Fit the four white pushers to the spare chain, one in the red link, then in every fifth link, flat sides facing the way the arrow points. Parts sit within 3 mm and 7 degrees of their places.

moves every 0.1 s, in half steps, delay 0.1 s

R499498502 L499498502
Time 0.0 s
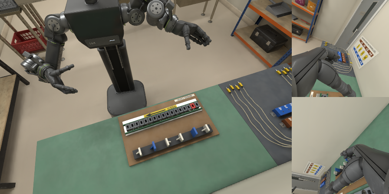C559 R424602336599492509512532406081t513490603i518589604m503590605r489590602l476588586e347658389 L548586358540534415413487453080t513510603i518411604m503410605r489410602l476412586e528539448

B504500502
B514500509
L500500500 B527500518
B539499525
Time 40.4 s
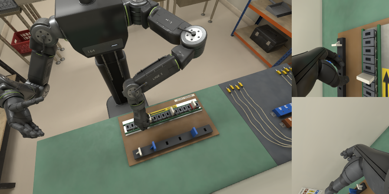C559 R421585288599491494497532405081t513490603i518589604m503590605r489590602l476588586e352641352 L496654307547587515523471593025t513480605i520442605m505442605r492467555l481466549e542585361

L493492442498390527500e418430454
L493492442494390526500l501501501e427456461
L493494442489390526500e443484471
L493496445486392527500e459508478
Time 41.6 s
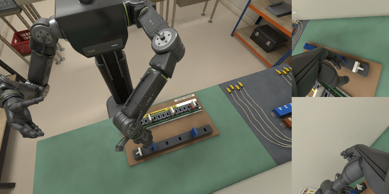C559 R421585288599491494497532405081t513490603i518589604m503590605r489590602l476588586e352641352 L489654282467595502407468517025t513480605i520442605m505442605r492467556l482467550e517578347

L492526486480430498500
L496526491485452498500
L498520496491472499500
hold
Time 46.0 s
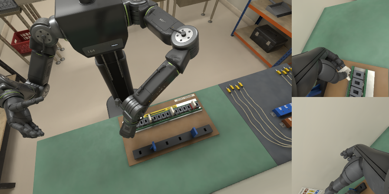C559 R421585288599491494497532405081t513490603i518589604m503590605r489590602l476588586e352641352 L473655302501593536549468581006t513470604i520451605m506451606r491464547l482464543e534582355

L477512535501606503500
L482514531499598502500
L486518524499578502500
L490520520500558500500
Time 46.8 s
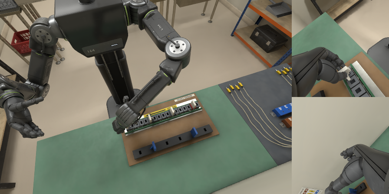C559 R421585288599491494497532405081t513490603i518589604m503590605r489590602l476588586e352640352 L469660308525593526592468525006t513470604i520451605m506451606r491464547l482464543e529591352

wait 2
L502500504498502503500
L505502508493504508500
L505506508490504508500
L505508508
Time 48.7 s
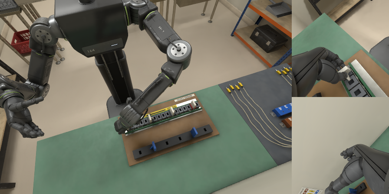C559 R421585288599491494497532405081t513490603i518589604m503590605r489590602l476588586e352640352 L469665308522595522593473524007t513471605i520451605m505451606r491464547l482464543e530595354

L501496503t500501500i500499500m500499500
L501492503t500501500m500499500e499490497
L502476504t500502500i500498500m500498500
L502454504t500502500i500497500m500498500
L502420504497500501500t500505500i500494500m500493500r500501501l500501501
L501392505496498500500t500502500i500498500m500497500r500502502
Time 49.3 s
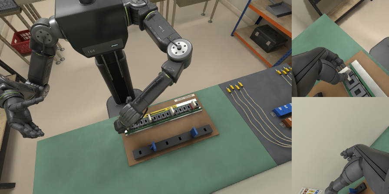C559 R421585288599491494497532405081t513490603i518589604m503590605r489590602l476588586e352641352 L469663309522595521593473524011t513473605i520449605m505449606r491464547l482464543e531593354

L503368511484492495500t500506500i500493501m500493500r500501505l500501502e529416517
L501358517471486490500t500510500i500489501m500490500l501502505e535392528
L503380530453478481500t500515500i500484500m500485500r500500503l501501503e535386535
L503412541440472476500t500518500i500482500m500483500r500499503e530394539
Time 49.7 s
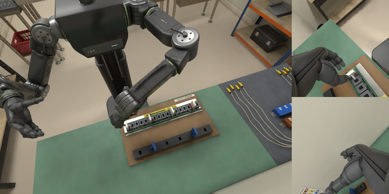C559 R421585288599491494497532405081t513490603i518589604m503590605r489590602l476588586e352641352 L470645309523596515592473529025t513479605i520441606m506441606r491466551l482466545e535581356

L503450550431468471500t499516500i500485500m500485500l500500501e514410532
L503478553428468469500r500500502
L501492549431470468500m500495499l500500501
L496498542437472469500r500500501l500500501e452464476
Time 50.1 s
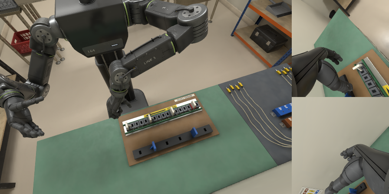C559 R421585288599491494497532405081t513490603i518589604m503590605r489590602l476588586e352641352 L471634315538592488581473552063t512498605i520422606m506423606r491465554l482467548e538566361

L496498530447476475500r500500501l500500501e437460469
L497498521460482481500l500500501e433458472
L497498512475490487500e448468481
Lr500501501l501500501
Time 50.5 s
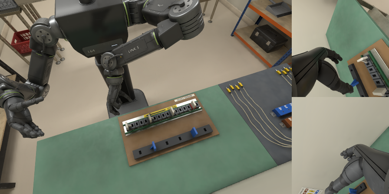C559 R421585288599491494497532405081t513490603i518589604m503590605r489590602l476588586e352641352 L471633319554578468569481569066t512500605i520421606m506421605r491466555l482467549e531560358

hold
hold
hold
hold
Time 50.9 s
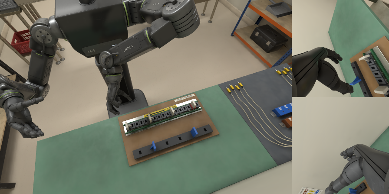C559 R421585288599491494497532405081t513490603i518589604m503590605r489590602l476588586e352641352 L471633320557575465567482572066t512500605i520421606m506421605r491466556l482467550e527558356

hold
hold
hold
hold
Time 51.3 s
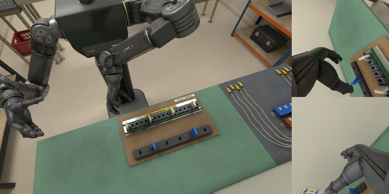C559 R421585288599491494497532405081t513490603i518589604m503590605r489590602l476588586e352641352 L471633320557574465567482572066t512500605i520421606m506421605r491466556l482467550e527558356

hold
hold
hold
hold
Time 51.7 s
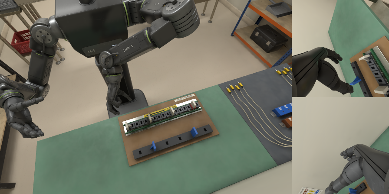C559 R421585288599491494497532405081t513490603i518589604m503590605r489590602l476588586e352641352 L471633320557575465567482572066t512500605i520421606m506421605r491466556l482467550e527558356

done
